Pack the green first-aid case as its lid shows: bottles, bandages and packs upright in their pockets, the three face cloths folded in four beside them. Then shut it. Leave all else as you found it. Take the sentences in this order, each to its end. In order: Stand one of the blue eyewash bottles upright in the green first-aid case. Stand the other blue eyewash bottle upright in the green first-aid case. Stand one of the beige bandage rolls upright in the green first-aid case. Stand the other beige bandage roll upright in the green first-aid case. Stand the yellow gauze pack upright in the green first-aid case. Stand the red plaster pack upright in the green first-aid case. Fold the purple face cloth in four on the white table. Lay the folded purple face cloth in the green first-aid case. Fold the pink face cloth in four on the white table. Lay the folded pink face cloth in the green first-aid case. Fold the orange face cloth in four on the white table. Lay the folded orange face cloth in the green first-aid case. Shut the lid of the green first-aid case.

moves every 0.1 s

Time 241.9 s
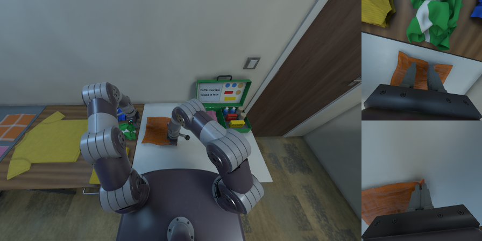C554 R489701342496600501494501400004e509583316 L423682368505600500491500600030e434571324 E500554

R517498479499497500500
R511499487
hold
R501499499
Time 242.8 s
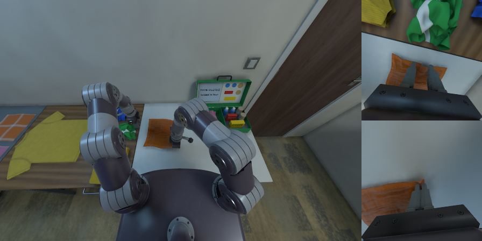C554 R493700337496600500496500400004e511580314 L424683367505600500492500600030e435571324 E500554

L518521469500504501500
L519522466501505501500
L519523465500505501500
L519523466500505501500
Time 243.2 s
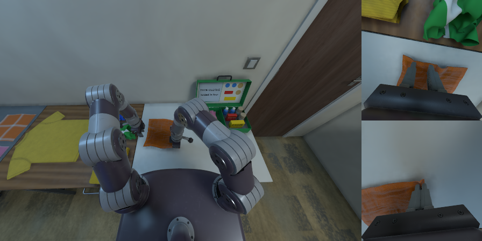C554 R492700338496600500496500400004e511580314 L432692353503600500499500600030e438572323 E500554

L517523471500504501500
L512524479
L507523487500501500500
L503519494500501500500
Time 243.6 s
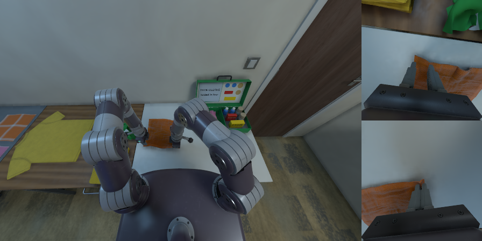C554 R492700338496600500496500400004e511580314 L437703344502600500503500600030e440578325 E500554

L501514499
L501511500
L501507499
hold
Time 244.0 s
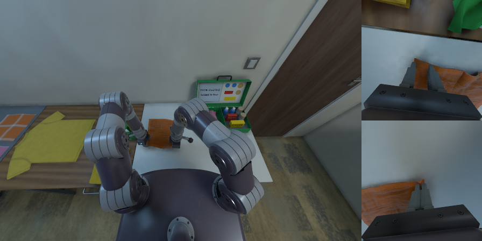C554 R492700338496600500496500400004e511580314 L437708344502600500503500600030e440583327 E500554

hold
L501501499
L501501499500500500497
hold
L501501499500500500497
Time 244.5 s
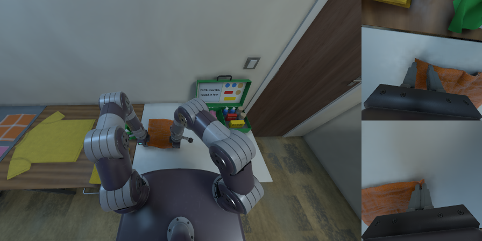C554 R492700338496600500496500400004e511580314 L437708344502600500503500600028e440583327 E500554

L501501499499500500497
L500500499499500500497
L500501499500500500497
L501501498500500500497
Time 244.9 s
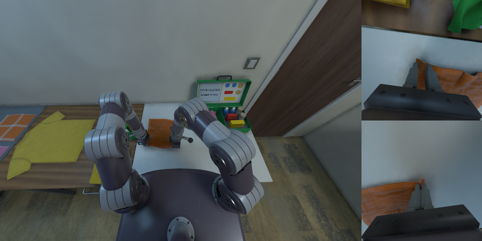C554 R492700338496600500496500400004e511580314 L437708344502600500503500600022e439583327 E500554

L501500498500500500497
L501501498500500500497
L501501499500500500497
L501500499500500500497
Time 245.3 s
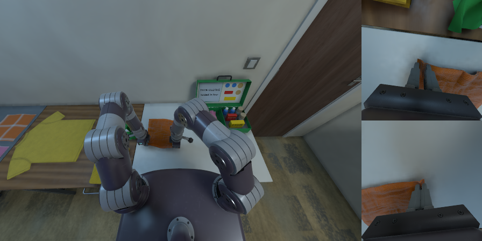C554 R492700338496600500496500400004e511580314 L437708344502600500503500600016e440583327 E500554

L500501499500500500497
L500501498499500500497
L501500498499500500497
L501501498500500500497
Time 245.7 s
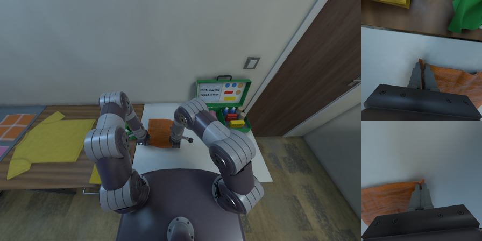C554 R492700338496600500496500400004e511580314 L437708344502600500503500600011e440583327 E500554

hold
L501500498500500500497
hold
hold
hold
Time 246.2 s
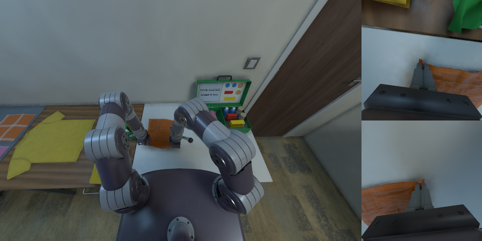C554 R492700338496600500496500400004e511580314 L437708344502600500503500600005e440583327 E500554

hold
L500501499
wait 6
R502492504500501499500 L500490500500501500500
R503485509500503499500 L500479502500502500500
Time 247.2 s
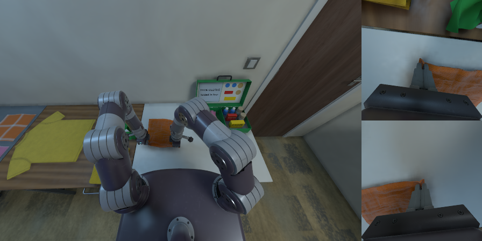C554 R493698339497600500495500400004e511579314 L437706344502600500505500600005e440581326 E500554

R503481510 L501474504500503500500
R504481509501501499500 L501474504500503501500
R504479510 L501474504
R504478510501500499500 L501473503
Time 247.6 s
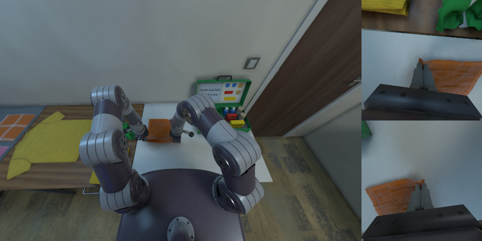C554 R494690344498600501493501400004e514574313 L437695346501600501507499600005e441572323 E500554

R505476511501499499500 L501470504501499500500
R505475511502498499500 L502467504502498500500
R504475511502497499500 L503466504502497501500
R504475510502496499500 L503466504502496501500
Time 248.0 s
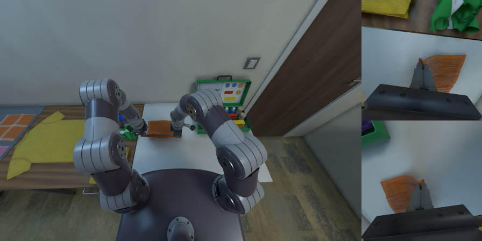C554 R496679349499600503497503400004e517567312 L438680348500600503504497600005e443562316 E500554

R505474510502496499500 L503466502502495500500
R505474510502496499500 L504466501503494500500
R506475509502495499500 L506466498503493501500
R507474508502495500500 L508467495503493501500
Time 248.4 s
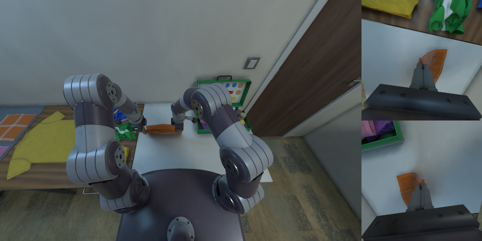C554 R498668353499600506503506400004e521561309 L440666349499600508495492600005e446551307 E500554

R508474506502495500500 L510468492502493500500
R508474506503494500500 L512470489502492500500
R509474505503493500500 L512471487503492500500
R510474504503493500500 L513471486503491500500
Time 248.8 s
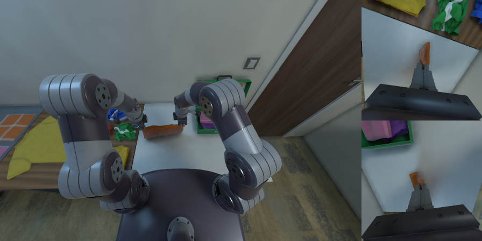C554 R501657356498599510513510401004e525554305 L444653344498599512483488598005e450543294 E500554

R510474503502493500500 L515473484502491500500
R510474502502492500500 L516476483502491500500
R512476501503491500500 L517481481502491500500
R514478500503490500500 L518486479501491500500e506490477
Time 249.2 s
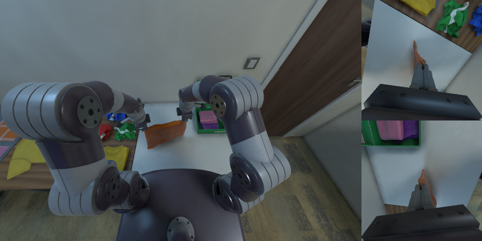C554 R507645357496599514527515405004e532547298 L452643336494599515469484594005e454537278 E500554

R515483498502490500500 L520492478501491500500
R516488496501490500500 L520497477500491500500
R516492494501490500500 L520500477500491500500
R517494493501489500500 L520500477500492499500
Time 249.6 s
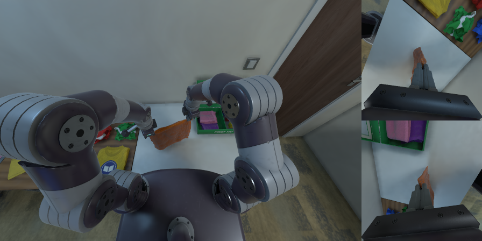C554 R513642355493599515539516410004e535545295 L460643328492598516459482589005e455536272 E500554

R517497491501489500500 L520500476500492499500
R516499491501490500500 L518500477500492500500
R510500495 L511500485499495500500
R504500499
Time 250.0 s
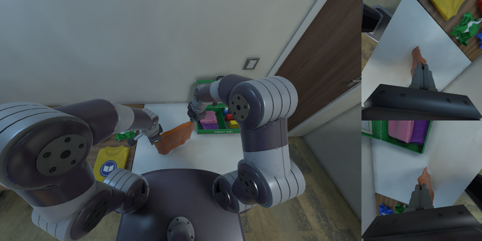C554 R518642353491598515549517415004e538543292 L466643321491598516451482585005e455536267 E500554

hold
hold
hold
hold
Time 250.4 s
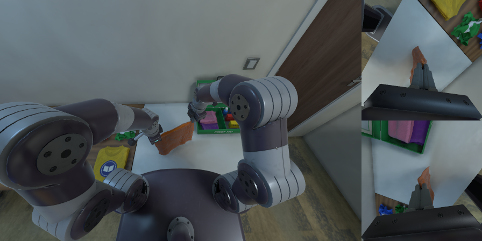C554 R518642353491599515549517415004e539543292 L466643321492598515451482585005e455536267 E500554

hold
hold
hold
hold
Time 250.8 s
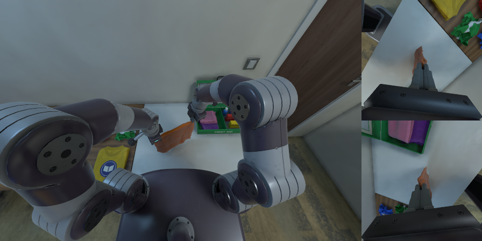C554 R518642353491599515549517415004e538543292 L466643321492598515451482585005e455536267 E500554

hold
hold
hold
hold
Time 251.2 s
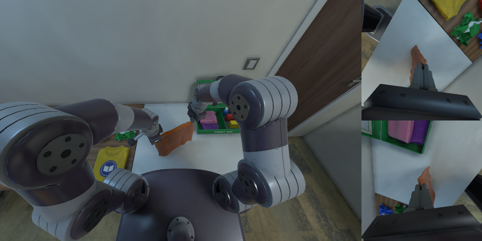C554 R518642353491599515549517415004e538543292 L466643321492598515451482585005e455536267 E500554

hold
hold
hold
hold
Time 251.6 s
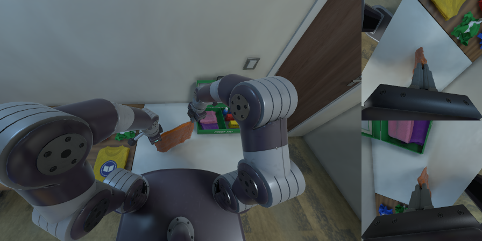C554 R518642353491599515549517415004e538543292 L466643321492598515451482585005e455536267 E500554

hold
hold
hold
hold
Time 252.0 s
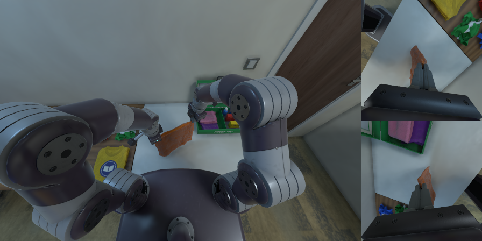C554 R518642353491599515549517415004e538543292 L466643321492598515451482585005e455536267 E500554

hold
hold
hold
hold
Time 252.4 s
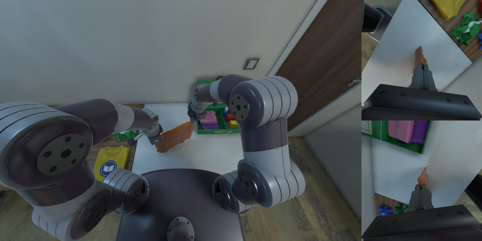C554 R518642353491599515549517415004e538543292 L466643321492598515451482585005e455536267 E500554

hold
hold
hold
hold
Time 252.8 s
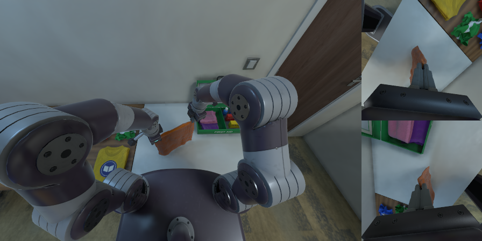C554 R518642353491599515549517415004e538543292 L466643321492598515451482585005e455536267 E500554

hold
hold
R498505505 L496506503
R495511510 L493512508e506501520
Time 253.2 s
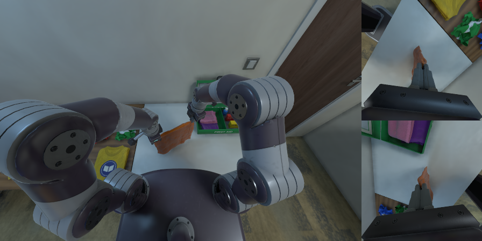C554 R517644354491599514549517415004e538544294 L465645323492598515451483585005e455536269 E500554

R494513514e496505510 L492514512e506500525
R493512515e497507507 L491512513e505500525
R492510515e494511515 L490510513e502500512
R492508515e496506510 L490508513e501504519
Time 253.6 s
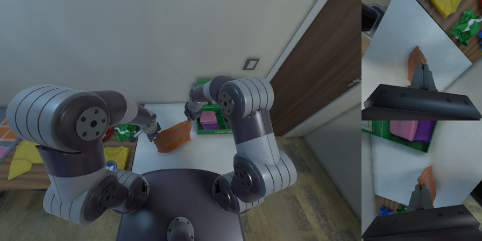C554 R514649360491599514549517415004e535548300 L462650328492599515451483585005e457537278 E500554

R491506516501500500500e493509515 L489507513e501501512
R491506517e496505510 L489506514e500504519
R491507516e493510514 L489507515e500502511
R491507516e496506508 L490507515e499505519
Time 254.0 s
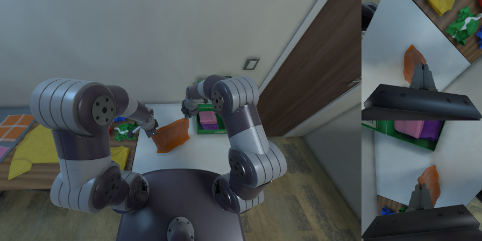C554 R509652367491599514550517415004e533552306 L458653335492599515451483585005e457539285 E500554

R492507516 L490507514
R492507516 L490507514
R491508516 L490508514
R492506515 L490507513
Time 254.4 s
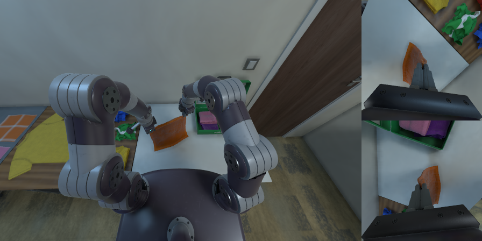C554 R506655374491599514550517415004e530558312 L454657342492599515451483585005e456542293 E500554

R495504509 L493505507
hold
hold
hold
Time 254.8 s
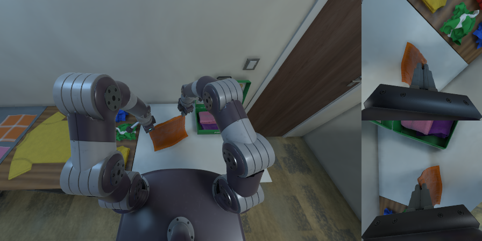C554 R505656375491598515550517415004e529560314 L453657344492598515451483585005e455543295 E500554

hold
hold
hold
hold
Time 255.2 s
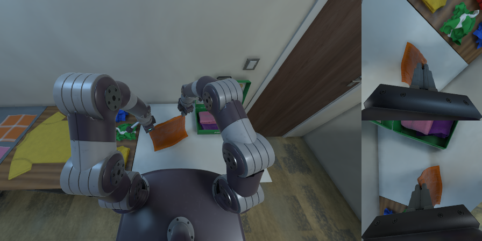C554 R505656375491598515550517415004e529560313 L453657344492598515451483585005e455543295 E500554

hold
hold
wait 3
R497506506 L494507506500500501500
R493513513501502499500 L489513514500501501500
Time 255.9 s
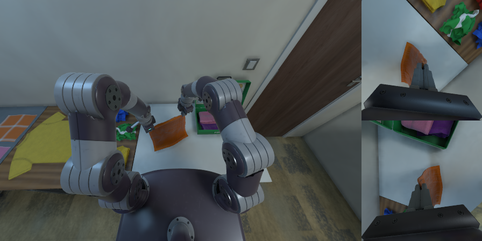C554 R504657376491598515550517415004e528561315 L452658345491598515451482585005e455544297 E500554

R491516517 L487516519500502500500
R491516517501502500500 L487516519500502500500
R491516515501503500500 L487516517500502501500
R492516513 L488516515
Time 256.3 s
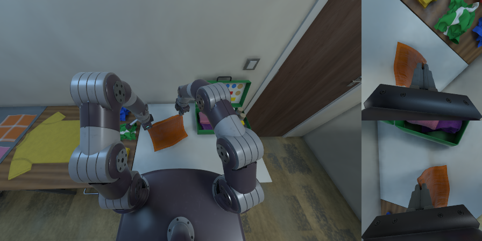C555 R500664383491599515547517413004e525569320 L447666353492599515454483587005e452550306 E500554

R493518513501502500500 L489518514500501501500
R493520513 L490520514
R494522512 L492522512
R496523510 L493524509
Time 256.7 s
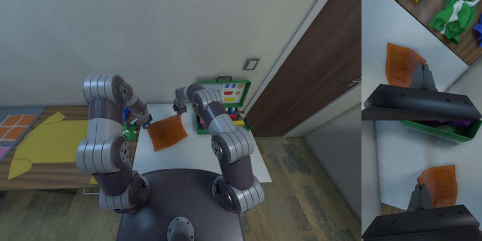C555 R496673389492599515546517413004e522579326 L443674360492599515455483588005e450557315 E500554

R498523505500501499500 L496523504
R501521500 L499521498499500500500
R505518493499500499500 L503519491498500499500
R508516486498500498500 L506517485497500499500
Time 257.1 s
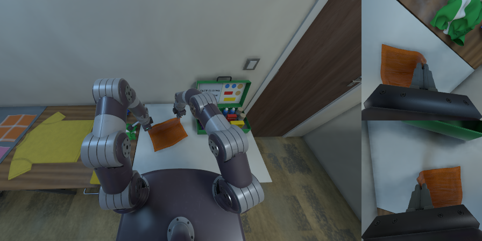C555 R497683388493599513546515412004e521586328 L443684359494599514455485588005e450565320 E500554

R510515481498501498500 L508515480497500499500
R512514478498501498500 L510514477497500499500
R512512478497500498500 L511514476497500499500
R512512478497500498500 L510514476496500499500
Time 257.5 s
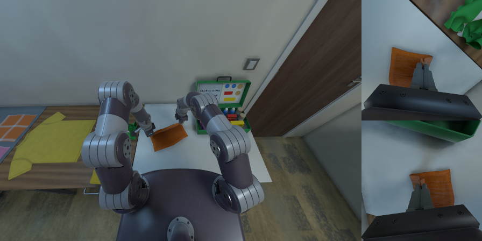C554 R500689381495599510546511412004e522585327 L447690352495599511455488588005e451567321 E500554

R511513480497500498500 L509514478496500499500
R511514481497500498500 L509514479496500499500
R510514483497500498500 L508514481496500499500
R509514484497501498500 L507515482496500499500
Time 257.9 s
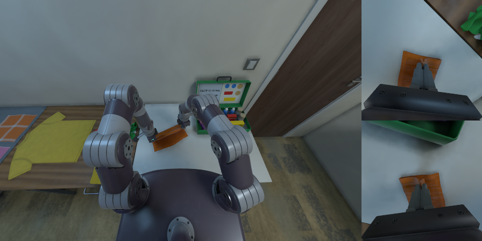C554 R505695373497600505546506412004e523585327 L451695344497600506455494589005e453570322 E500554

R508513486497501498500 L506515484497500499500
R507513488498500498500 L506515485497500498500
R507514489498500498500 L505515487497500498500
R506513490498501498500 L504514489497500499500
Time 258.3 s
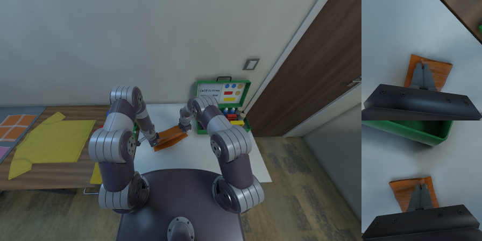C554 R507701368499600502546502411004e523588327 L454702339500600502455498589005e454575326 E500554

R504508494 L502508492
R502502497499500499500
hold
hold
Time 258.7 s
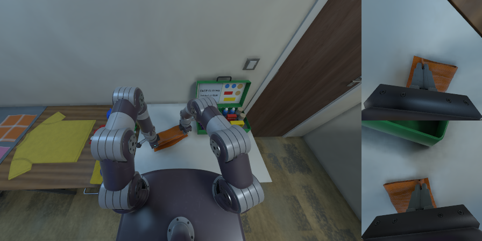C554 R508703366500600500546500411004e523589328 L454704337500600501455499589005e454577327 E500554

R501503499 L500503497
R502505498 L500506496
R502506498 L500506496
R502505498 L500506496
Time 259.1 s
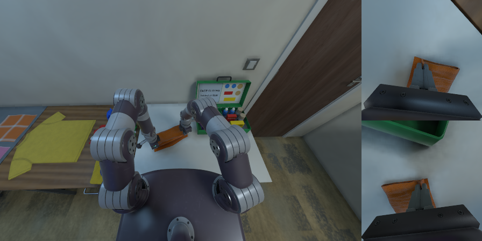C554 R508705365500600499546500411004e523591328 L455706337500600501455499589005e455579326 E500554

R502505499 L500506497
R501505500 L500505498
R501504500 L499504498
L499502498
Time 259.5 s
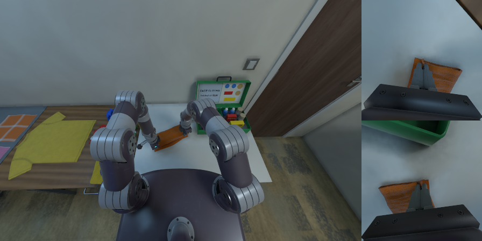C554 R508707365500600500546500411004e522592328 L455707337500600501455500589005e455580327 E500554

hold
hold
hold
R501499500501501499524 L499501498499499501523
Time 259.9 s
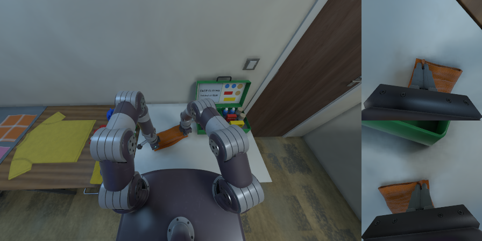C554 R508707365499600500546500411004e522593328 L455708336500600501455500589005e455581326 E500554

hold
R500500499500500500500 L500500499500500500500
hold
hold
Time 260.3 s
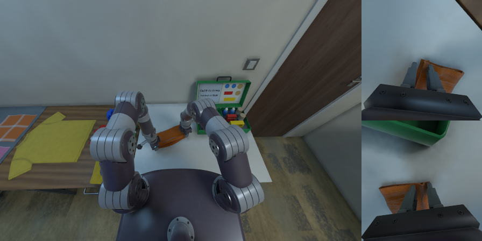C554 R508707366500600500546500411028e522593328 L455708336500600500454500589028e455581326 E500554

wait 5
L500500499
hold
hold
hold
R500487499500501500500 L500488500500501500500
